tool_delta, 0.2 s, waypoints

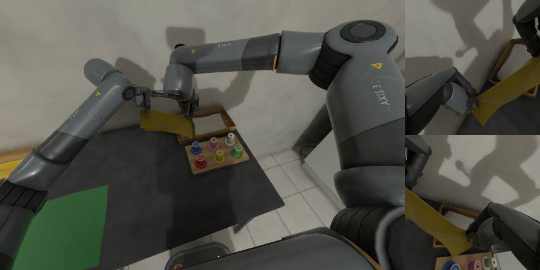R -59 392 464, 0 100 0, 20 0 98, 0, tips 16 38 123, 24 50 125, 6 49 124, -14 43 56. L -239 389 498, 0 100 0, -19 0 -98, 0, tips 17 -37 123, 24 -51 125, 6 -46 124, -14 -43 57. Base. Head -12 48. Camera 554, 0 74 67, 100 0 0

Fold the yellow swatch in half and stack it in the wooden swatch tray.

R478512501500500492501t505531485i498482492m500486491r500500500 L525500501500500492500t504470486i498519491m500514491r500501501 B500500500 E500500
